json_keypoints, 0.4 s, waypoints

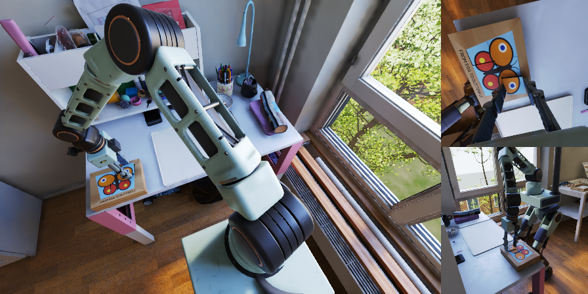R 460 315 70, 7 -10 -99, 100 4 6, 48. Base. Head -22 55. Camera -13 108 728, 53 -21 -82, -37 -93 0
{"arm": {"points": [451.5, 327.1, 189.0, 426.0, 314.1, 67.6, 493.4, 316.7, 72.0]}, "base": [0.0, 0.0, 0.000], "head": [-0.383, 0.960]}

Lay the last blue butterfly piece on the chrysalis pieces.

{"arm": {"points": [451.1, 325.8, 188.3, 425.2, 316.4, 67.2, 489.0, 318.7, 70.2]}}
